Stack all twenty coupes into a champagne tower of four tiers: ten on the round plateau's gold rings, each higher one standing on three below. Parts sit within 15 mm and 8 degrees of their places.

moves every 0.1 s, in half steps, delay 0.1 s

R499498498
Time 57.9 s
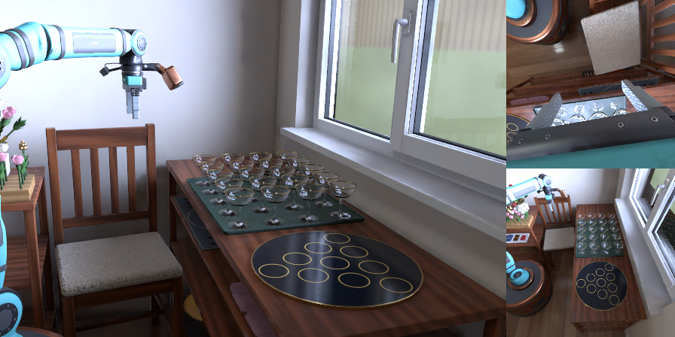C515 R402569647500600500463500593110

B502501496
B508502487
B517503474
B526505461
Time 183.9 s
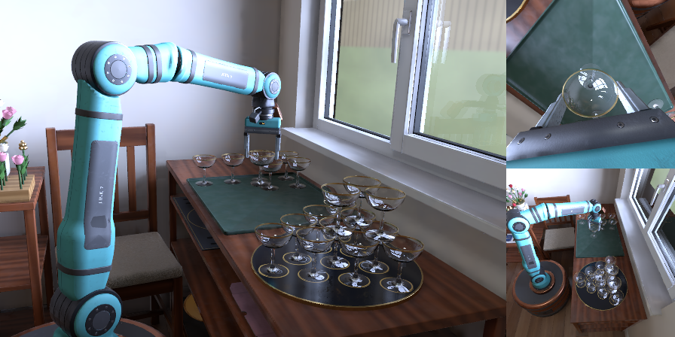C515 R511597626500600501400500508087

R541468379498468499500
R541470379498466499500
R541470379498466499500
R541470379498466499500
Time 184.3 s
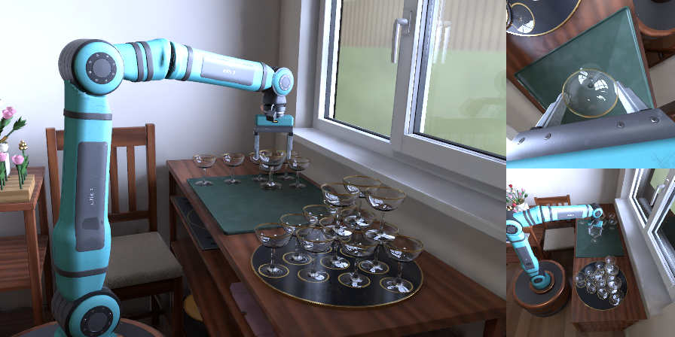C515 R518592605500600501401500487087

R541470379498466499500
R541470379501468498500
R541472379501468498500
R541474379498470499500
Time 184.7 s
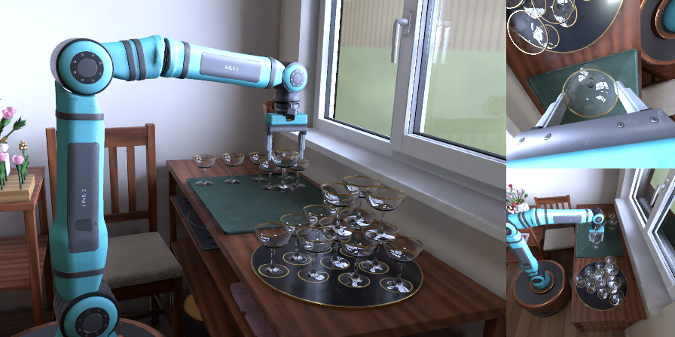C515 R526587583500600501406500467087

R541476379498470499500
R543476379498470499500
R541478377498472499500
R541482377498474499500
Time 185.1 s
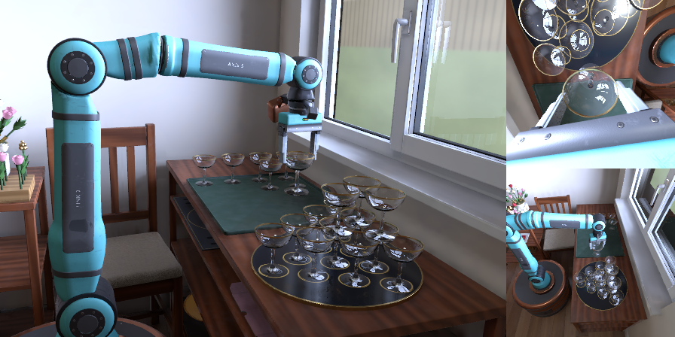C515 R534583562500600501414501449087

R541486379498478499500
R538494390498480499500
R533502407498484499500
R523512436498490499500
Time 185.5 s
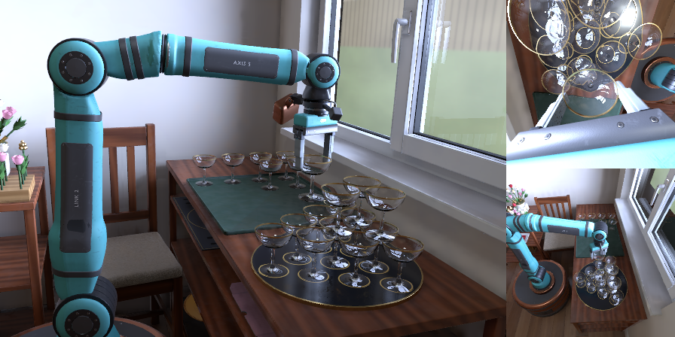C515 R541582541500600501422500437087

R513516462
R504512485498498499500
hold
hold
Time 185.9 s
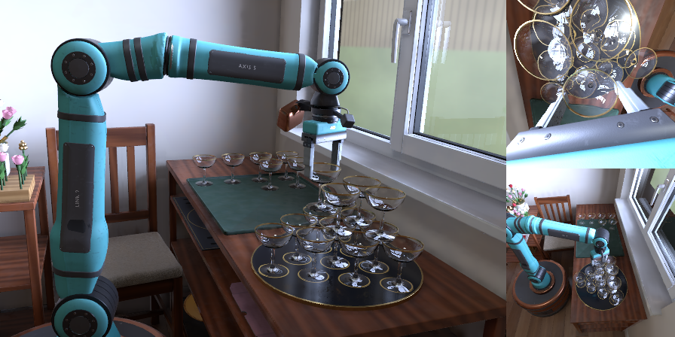C515 R543584534500600500424500435087

hold
R498508499
R498520499
R496528499
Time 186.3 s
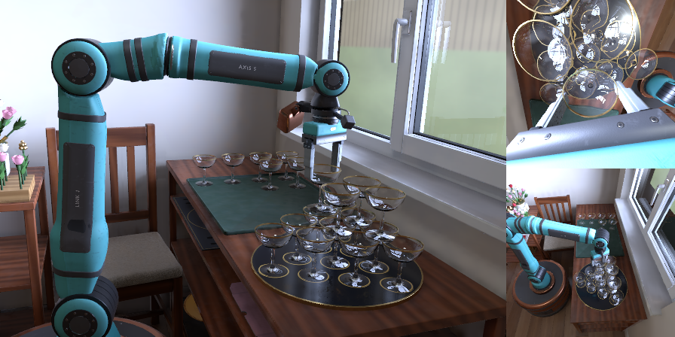C515 R543585534500600500424500435087

R498524499
R496516499
R498510499
hold
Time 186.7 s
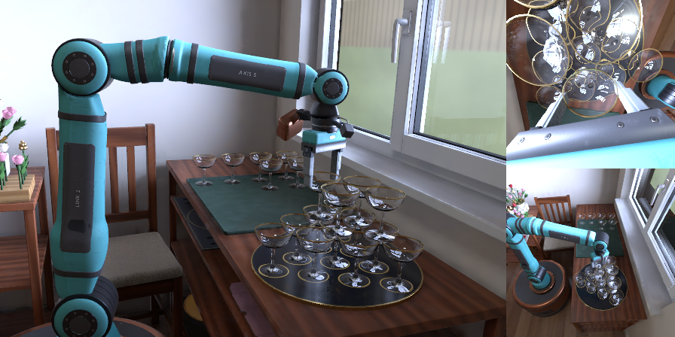C515 R543590534500600500424500435087

R498500499502500501515
hold
hold
hold
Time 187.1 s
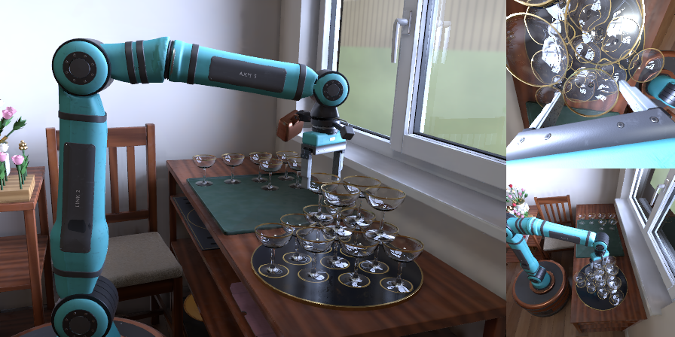C515 R543591535499600501424500435102

R499496498
R499486498
R498472499
R498448499
R496428501
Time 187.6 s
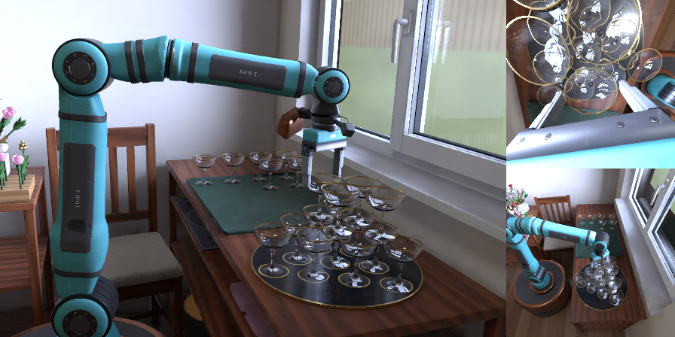C515 R543588534500600501424500435102

R494424513498502499500
R491436531500504500500
R488460565500510500500
R484478593501516498509
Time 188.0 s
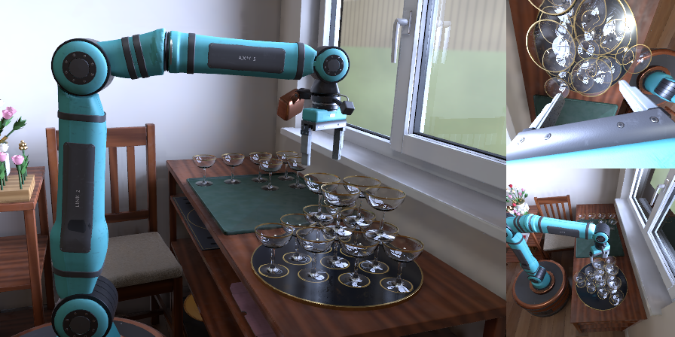C515 R543576538500600500423500436102

R479498617500520500500
R479508625500524500500
R478516629500526500500
R477520631502528501500
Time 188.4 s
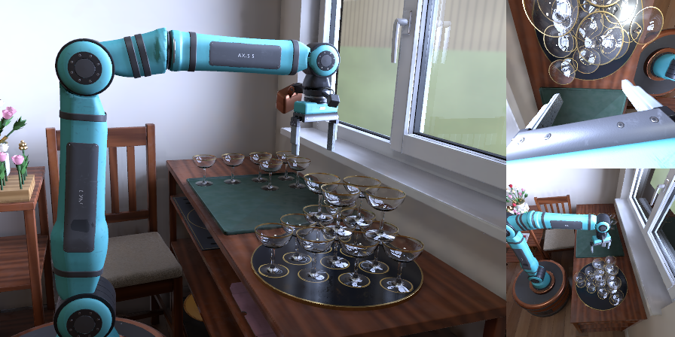C515 R540576558500600500416500446110

R475524630502528499500
R478526629502530499500
R478528629502532499500
R478528629502532501500
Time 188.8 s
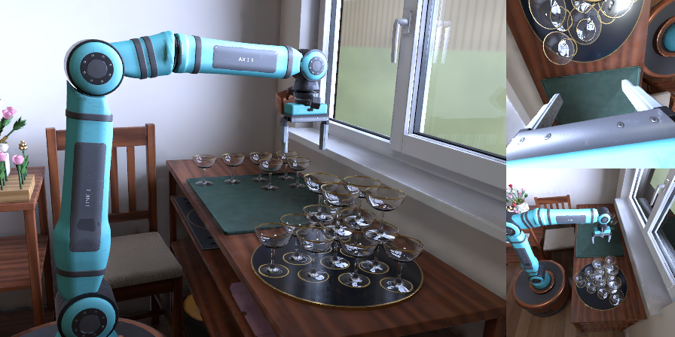C515 R535581584500600500406500465110

R478530629502534501500
R478532627502534501500
R478532627502534501500
R478532627502534501500
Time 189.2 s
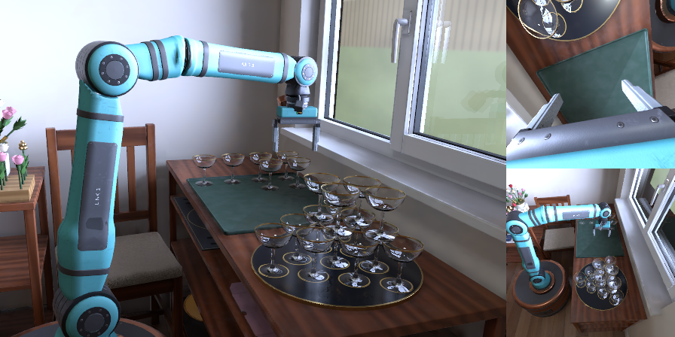C515 R532586604500600500401500483110

R478532629502534499500
R478534629502534499500
R478532627502532499500
R479534625500532500500
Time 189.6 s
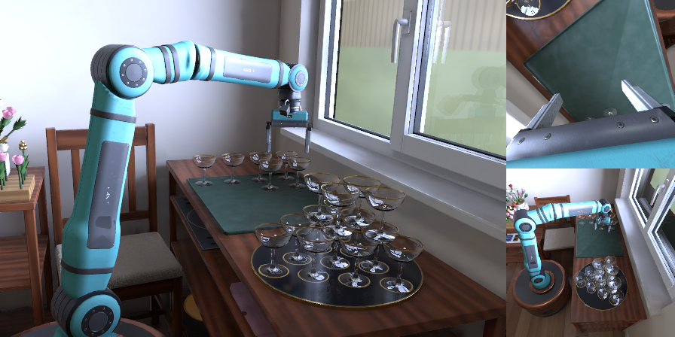C515 R528593630500600500400500507110

R479534625500530500500
R478534627500530500500
R478534627502528501500
R476534626502528499500
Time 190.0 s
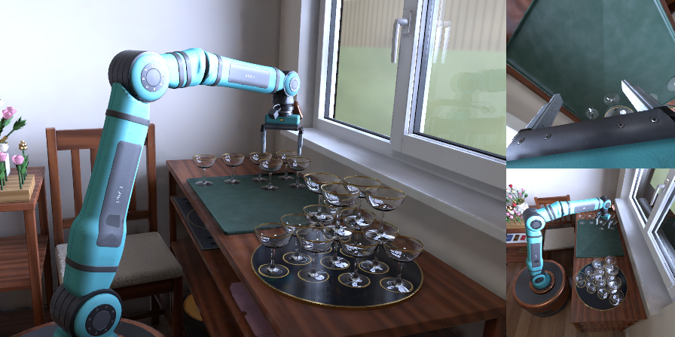C515 R525599653500600499403500525110

R477532624502526499500
R478532623502524499500
R480530613502520501500
R483526597500516500500
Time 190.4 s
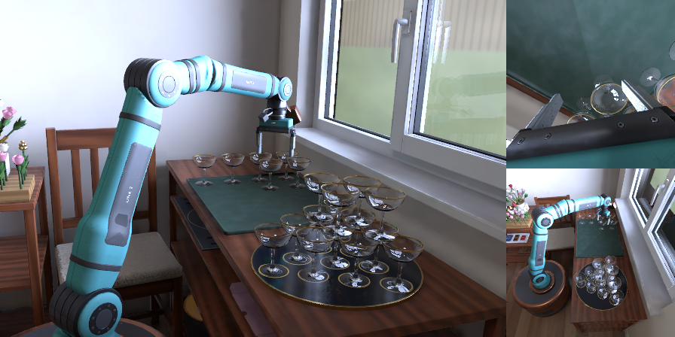C515 R521605675500600500408500540110

R486516571500510500500
R489510545500506500500
R494502521
R496500507502502501500
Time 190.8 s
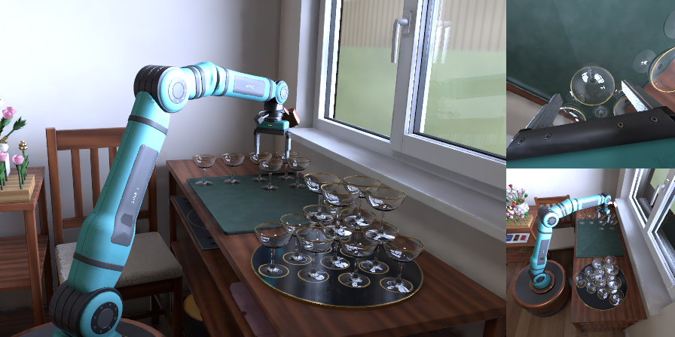C515 R519608685500600499411500545110

hold
hold
hold
R498510499
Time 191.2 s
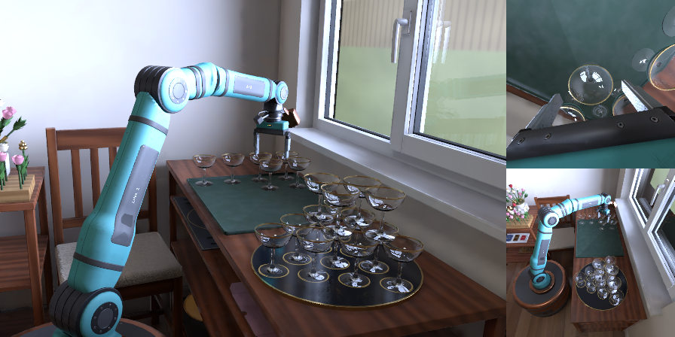C515 R519608685500600500411500545110

R499526498
R499540498
R499540498
R496532499
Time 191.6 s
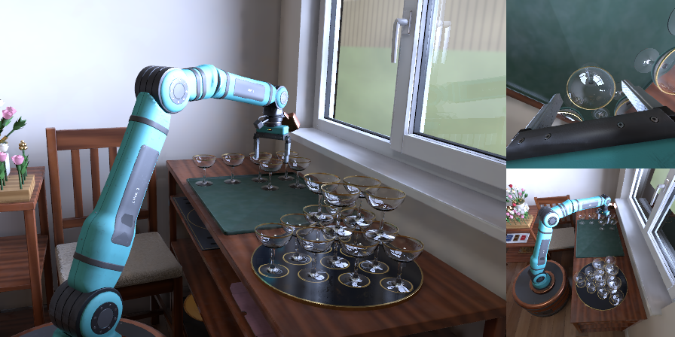C515 R519615685500600500411500545110

R496520499
R496510499
hold
hold
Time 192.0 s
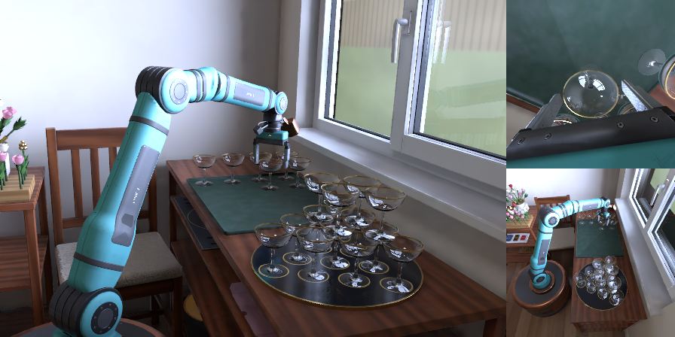C515 R519618685500600500411500545110

R498496499500500500472
hold
hold
hold
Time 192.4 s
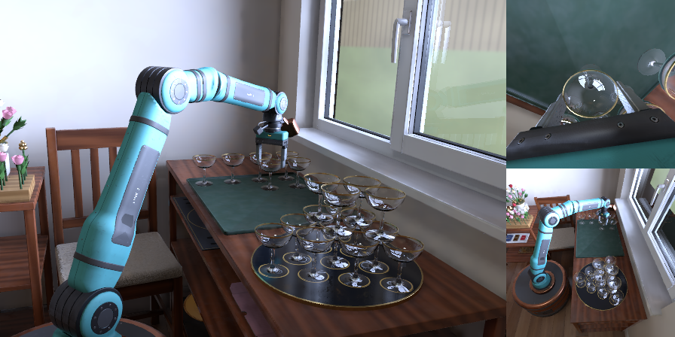C515 R519618685500600500411500545087

R499496498
R499486498
R496474493
R484460475501502498500
R471454448501504498500
R458448420501506498500
